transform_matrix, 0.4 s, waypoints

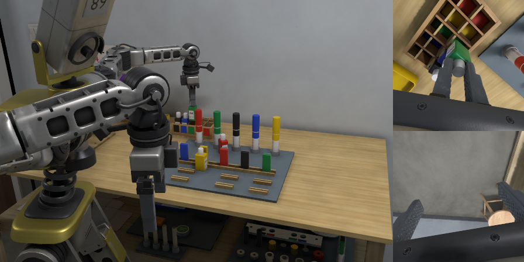R 301 -364 1127, 0 0 -100, 0 100 0, 110. L 294 660 967, 0 0 -100, 20 -98 1, 18. Base. Camera 423 -987 1524, -7 92 -38, 100 6 -4
right matrix: -1.000 0.000 0.000 0.301 0.000 1.000 0.001 -0.364 0.000 0.001 -1.000 1.127; gripper: 0.110
left matrix: 0.980 0.198 0.004 0.294 0.198 -0.980 -0.005 0.660 0.003 0.006 -1.000 0.967; gripper: 0.018
base: 0.000 0.000 0.000

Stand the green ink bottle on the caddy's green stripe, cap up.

right matrix: -1.000 0.000 0.000 0.301 0.000 1.000 0.000 -0.364 0.000 0.000 -1.000 1.127
left matrix: 0.981 0.192 0.004 0.295 0.192 -0.981 -0.006 0.658 0.003 0.006 -1.000 0.963; gripper: 0.010
